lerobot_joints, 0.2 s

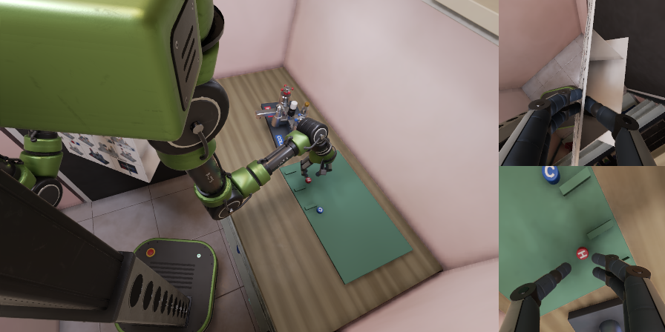R joints 51 4 103 -25 -76 -141, 336 -604 913, 0 1 -100, 2 100 1, 30, tips 0 -24 146, 12 23 147, -12 23 147. L joints -8 -4 142 -5 -103 160, 406 223 1072, -4 29 -96, 94 -32 -13, 0, tips 0 7 144, 12 -6 146, -12 -7 146. Torso joints 702. Base. Camera -175 -321 1671, 56 -4 -82, 5 -100 8
{"right_j1.pos": 50.7, "right_j2.pos": 4.4, "right_j3.pos": 102.6, "right_j4.pos": -25.1, "right_j5.pos": -76.3, "right_j6.pos": -140.6, "right_grip.pos": 24, "right_thumb_x.pos": 0.0, "right_thumb_y.pos": -24.3, "right_thumb_z.pos": 145.6, "right_index_x.pos": 11.5, "right_index_y.pos": 22.7, "right_index_z.pos": 146.8, "right_middle_x.pos": -11.5, "right_middle_y.pos": 22.8, "right_middle_z.pos": 146.9, "left_j1.pos": -8.1, "left_j2.pos": -4.2, "left_j3.pos": 142.0, "left_j4.pos": -5.3, "left_j5.pos": -103.0, "left_j6.pos": 159.9, "left_grip.pos": 0, "left_thumb_x.pos": 0.0, "left_thumb_y.pos": 7.3, "left_thumb_z.pos": 144.5, "left_index_x.pos": 11.5, "left_index_y.pos": -6.1, "left_index_z.pos": 145.7, "left_middle_x.pos": -11.5, "left_middle_y.pos": -6.8, "left_middle_z.pos": 145.8, "t1.pos": 702.2, "forward.pos": 0.0, "left.pos": 0.0, "turn_left.pos": 0.0}

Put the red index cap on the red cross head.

{"right_j1.pos": 51.5, "right_j2.pos": 3.4, "right_j3.pos": 102.7, "right_j4.pos": -24.3, "right_j5.pos": -74.5, "right_j6.pos": -141.2, "right_grip.pos": 24, "right_thumb_x.pos": 0.0, "right_thumb_y.pos": -24.7, "right_thumb_z.pos": 145.6, "right_index_x.pos": 11.5, "right_index_y.pos": 22.8, "right_index_z.pos": 146.8, "right_middle_x.pos": -11.5, "right_middle_y.pos": 22.9, "right_middle_z.pos": 146.8, "left_j1.pos": -8.1, "left_j2.pos": -4.1, "left_j3.pos": 142.1, "left_j4.pos": -5.4, "left_j5.pos": -103.1, "left_j6.pos": 159.9, "left_grip.pos": 0, "left_thumb_x.pos": 0.0, "left_thumb_y.pos": -17.3, "left_thumb_z.pos": 129.9, "left_index_x.pos": 11.5, "left_index_y.pos": 16.9, "left_index_z.pos": 132.6, "left_middle_x.pos": -11.5, "left_middle_y.pos": 16.6, "left_middle_z.pos": 132.4, "t1.pos": 702.4, "forward.pos": 0.0, "left.pos": -0.1, "turn_left.pos": 0.0}
